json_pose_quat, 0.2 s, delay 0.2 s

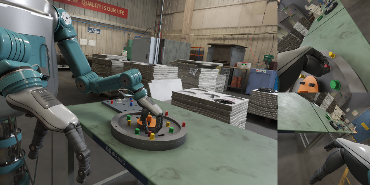R 473 -206 137, 0 0 -100, 100 0 0, 96, tips 15 -12 123, 21 106 124, 4 106 125. L 543 199 49, 0 0 -100, -100 -5 0, 7, tips 16 -35 124, 25 -58 126, 7 -56 125. Base. Camera 693 -434 342, -31 93 -21, 94 34 9
{"right": {"position": [0.473, -0.206, 0.137], "rotation": [0.000, -0.707, -0.707, 0.000], "gripper": 0.096, "thumb": [0.015, -0.012, 0.123], "index": [0.021, 0.106, 0.124], "middle": [0.004, 0.106, 0.125]}, "left": {"position": [0.543, 0.199, 0.049], "rotation": [0.001, 0.725, -0.689, -0.003], "gripper": 0.007, "thumb": [0.016, -0.035, 0.124], "index": [0.025, -0.058, 0.126], "middle": [0.007, -0.056, 0.125]}, "base": [0.000, 0.000, 0.000]}

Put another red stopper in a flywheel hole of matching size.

{"right": {"position": [0.474, -0.206, 0.137]}, "left": {"position": [0.543, 0.199, 0.054], "gripper": 0.023, "thumb": [0.016, -0.027, 0.124], "index": [0.024, -0.065, 0.126], "middle": [0.007, -0.066, 0.125]}}
